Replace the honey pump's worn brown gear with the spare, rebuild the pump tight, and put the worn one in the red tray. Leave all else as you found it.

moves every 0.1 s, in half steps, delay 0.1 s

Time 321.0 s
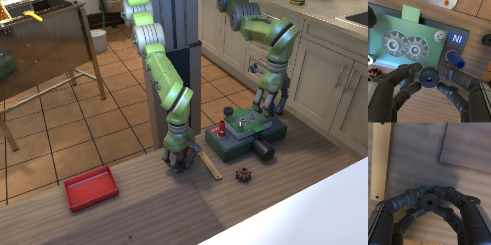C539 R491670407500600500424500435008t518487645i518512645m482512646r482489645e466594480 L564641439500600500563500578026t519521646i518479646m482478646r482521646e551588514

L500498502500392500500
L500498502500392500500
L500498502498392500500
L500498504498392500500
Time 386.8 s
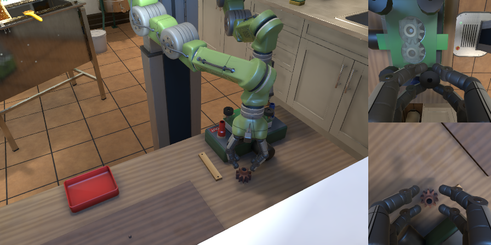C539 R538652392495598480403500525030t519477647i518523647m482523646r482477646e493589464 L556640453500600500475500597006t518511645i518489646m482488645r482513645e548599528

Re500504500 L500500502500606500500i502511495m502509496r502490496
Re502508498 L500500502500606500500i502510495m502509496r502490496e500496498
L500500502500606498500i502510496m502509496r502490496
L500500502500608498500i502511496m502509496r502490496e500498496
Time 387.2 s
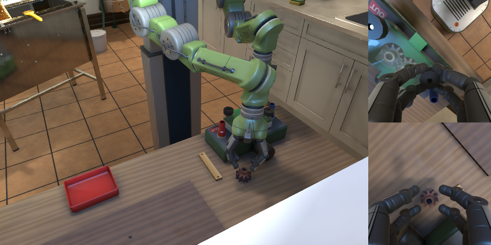C539 R538652392495598480403500525030t519477647i518523647m482523646r482477646e493590464 L556640454500600500551500586006t518511646i518488645m482488645r482513645e548599528

Re502500498 L500500502500608500500i502511496m502509497r502490496e500496498
L500500502500606500500i502511496m502509497r502490496
L500500502500606500500i502511496m502509497r502490496
L500500502500606500500i502511495m502510496r502490496
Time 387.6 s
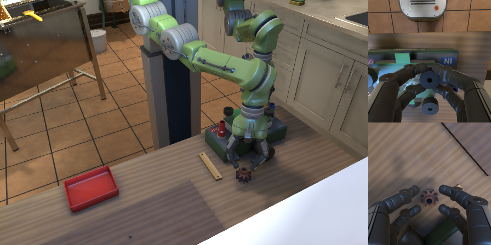C539 R538652392495598480403500525030t519477647i518523647m482523646r482477646e493590464 L556640454500600500597500523006t518511645i518488646m482488645r482512645e548600527

L500500502500606498500i502511495m502510496r502490496
L500500502500606498500i502511495m502509496r502490496
L500500502500606500500i502511496m502509496r502490496
L500500502500606500500i502511496m502509496r502490496
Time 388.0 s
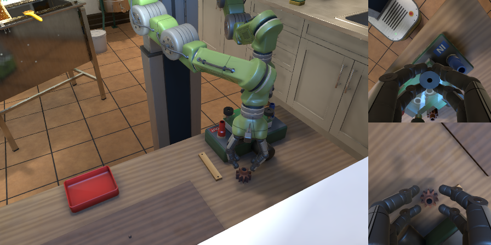C539 R538652392495598480403500525030t519477647i518523647m482523646r482477646e493590464 L556640454500600500585500447006t518511646i518489645m482488645r482512645e548603526

L500500502500606500500i502511496m502509497r502490497
L500500502500606500500i502511496m502509497r503490497
L500500502500606500500i503511496m502509497r503490497
L498500502500606500500i503511495m502509496r503490496
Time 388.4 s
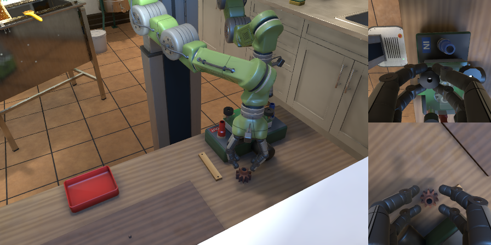C539 R538652392495598480403500525030t519477647i518523647m482523646r482477646e493590464 L556640454500600500521500402006t518511646i518489646m482488645r482512646e548606525

L498500502500606500500i503511495m502510496r503490496
L498500502500600500500t499496499i502507498m501506498r502494498
L498500502500584500500t500499500i500501500m500501500r500499500
L498500502500560500500t500501500i500499500m500499500r500501500
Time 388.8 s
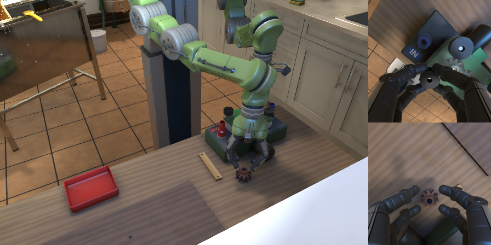C539 R538652392495598480403500525030t519477647i518523647m482523646r482477646e493590464 L556640453500600500449500414007t518511646i518488646m482488645r482513646e548605525

L498500502500530500500t500502500i500499500m500498500r500501500
Lt500502500i500498500m500498500r500502500
Lt500503500i500498500m500497500r500503500
Lt500507500i500493500m500493500r500507500
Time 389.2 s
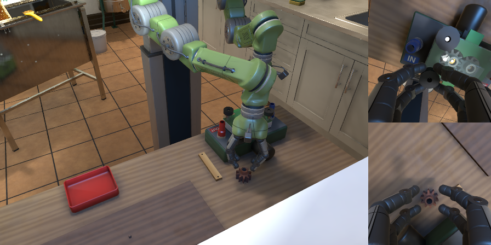C539 R538652392495598480403500525030t519477647i518523647m482523646r482477646e492590464 L556640453500600500432500426011t519513646i518486646m482486646r482515646e548606525

L500500502t500508500i500492500m500492500
Lm500495501r500504501
R498500502 L500498502500492500500t500502501i500497501
R500508504 L498498502500468500500
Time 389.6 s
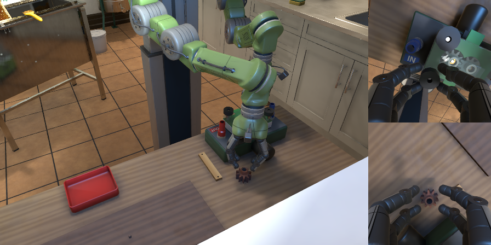C539 R538652392495598480403500525030t519477647i518523647m482523646r482477646e492590464 L556641453500600500433500426026t519521646i518479646m482479646r482521646e548606525

R500516504 L498498502500440498500
R500526504 L498498502500414500500i500501500
R500532502 L498498502498400500500
R500532502 L500498502500394500500
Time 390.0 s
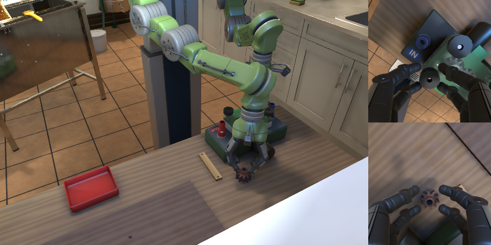C539 R538657392494598480403500525030t519477647i518523647m482523646r482477646e493592464 L556640454500600500478500403026t519521647i518479647m482479647r482521647e548603526

R500526502498500498500 L500498502500392500500
R500520502 L500498502500392500500
R498516504t500504500i500496500m500497501r500503501 L498498502500392500500
Rt500505500i500494500m500496501r500504501 L498498502500392500500
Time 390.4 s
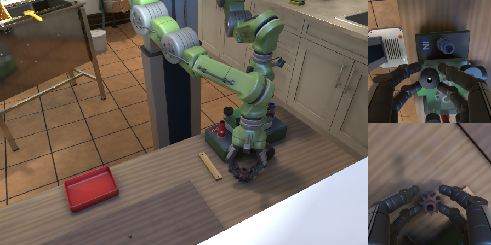C539 R539662392495598480403500525030t519477647i518523647m482523646r482477646e493594465 L556640453500600500555500416026t519521647i518479647m482479647r482521647e548598528

Rm500496500r500504500 L498498502500392498500
Rt500505500i500495500m500494500r500506500 L498498502500394498500
Rt500502500i500496499m500495499r500505499 L498498502498394500500
Ri500499500m500499500r500501500 L500500502498392500500
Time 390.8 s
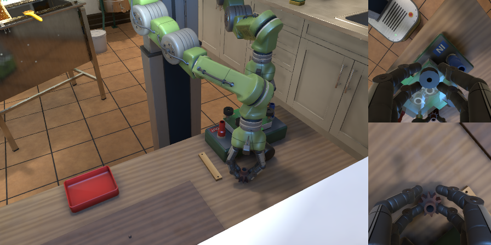C539 R539663392495598480403500525017t519483647i518517647m482518647r482482647e493594465 L556640453501600500598499482026t519521647i518479647m482479647r482521647e548593529

Rt500501499i500498499m500498499r500502499 L500498502500392500500e502494498
Rt500505499i500493498m500493498r500507498 L498498502500392500500e502500496
Rt500508497i500488495m500487495r500512495 L500498502500392500500e502500496
R500498500t500508497i500488495m500486495r500514495 L500498502500394500500e502498498
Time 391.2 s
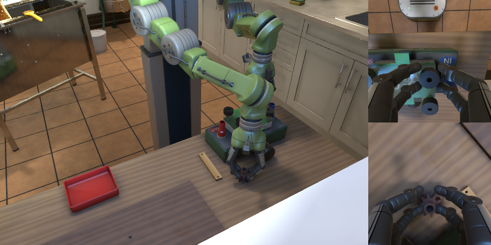C539 R539663392495598480403500525010t519486646i518512645m482516646r482484646e493594465 L556640453500600500581499559026t519521647i518479647m482479647r482521647e548592529

Rt500497501i500505502m500499500r500501500 L498498502500394500500e500500498
L498498502498392500500e500502498
Rr500501501 L498498502498392500500e500502498
Rm500498500 L500498502500392500500e502500496
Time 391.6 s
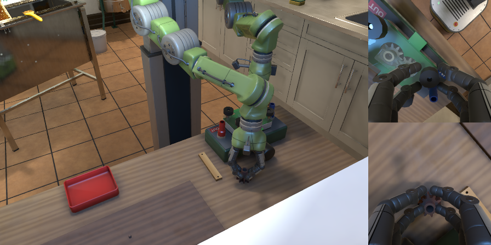C539 R539663392495598480403500525010t519486646i518513646m482516647r482483647e493594465 L556640454500600500514500599026t519521647i518479647m482479647r482521647e548592529

Rr500503500 L500498502500392500500e502500496
L498500502500390500500e500498498
Rr500503499 L498498502500392500500e500500498
Rm500497499 L498498502498392500500e500502498
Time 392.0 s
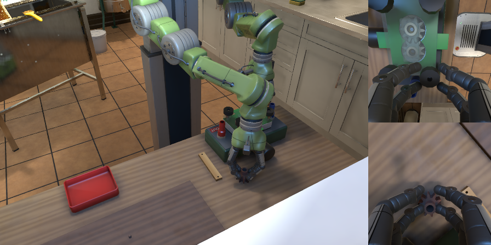C539 R539663392495598480403501525014t519485646i518515647m482517647r482484647e493594464 L556640454500600501437500578026t519521647i518479647m482479647r482521647e548592529

Rm500496499r500503499 L500498502498392500500t500495500i500504500m500504500r500496500e500500498
Rr500503499 L500498502500392500500t500494500i500505500m500505500r500494500e500500496
L498498502500396500500t500494500i500505500m500505500
Rm500495499r500504499e502498498 L498500502500414500500t500496500i500506500m500505500r500495500e500500498
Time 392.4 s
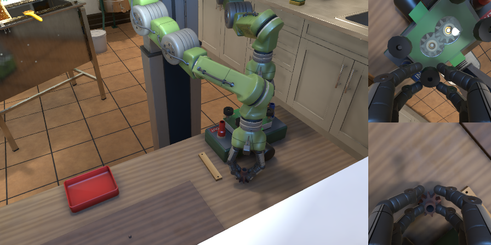C539 R539663392495598480403500525014t519485646i518515647m482516647r482484647e493594464 L556640454500600500400500509018t519516647i518482647m482482647r482517647e548591529

L498498502500436500500t500496499i500505499m500504499r500495499
Rr500504498 L500498502500466500500t500493497i500509496m500509496r500491496
Rm500495498 Lt500499500i500501500m500502500r500499500
L500498502t500499500
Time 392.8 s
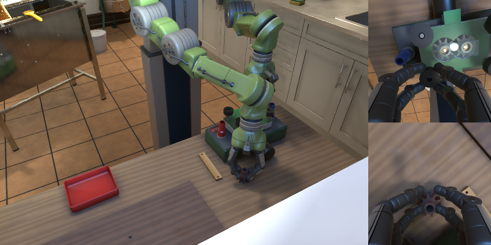C539 R539663392495598480403501525014t519485646i518515647m482516647r482484647e493594464 L556640454500600500404500471010t519513647i518487646m482486646r482512646e548591529

Rm500495498r500505498 Lt500498499i500501500m500501500r500499500
Lt500494497i500507497m500506497r500493497
Lt500492497i500510496m500509496r500490496
R500498502m500495498r500506498
